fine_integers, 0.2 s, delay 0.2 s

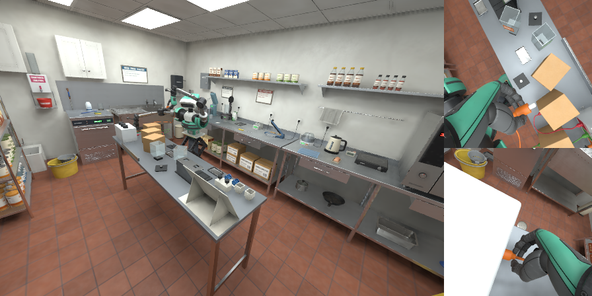R 447 -663 915, 20 28 -94, -31 -89 -33, 11, tips 16 36 122, 23 63 124, 6 62 124, -10 40 65, -21 39 59. L 363 -22 1349, 7 -71 -70, -6 -71 70, 16, tips 16 -30 124, 25 -61 126, 7 -62 125, -10 -43 56, -22 -42 51. Base. Camera 1564 1535 1679, -77 -50 -38, -57 81 9
44723,-66327,91528,-27748,4928,-2136,1101,1563,3620,12212,2305,6275,12418,613,6168,12389,-1008,4028,6511,-2139,3911,5909,36302,-2182,134896,23539,-391,1136,1591,1604,-3045,12418,2486,-6085,12580,734,-6187,12517,-1036,-4321,5595,-2199,-4170,5070,0,0,0

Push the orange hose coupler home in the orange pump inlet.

44557,-66318,91396,-27754,5010,-2012,1918,1458,2819,12427,2378,6647,12536,631,5804,12523,-978,4031,6584,-2142,3918,5984,36280,-2194,134914,23542,-391,1125,101,1910,-5761,11398,2242,-4898,12191,584,-4796,11828,-1072,-4273,5550,-2127,-4085,5119,3,6,3
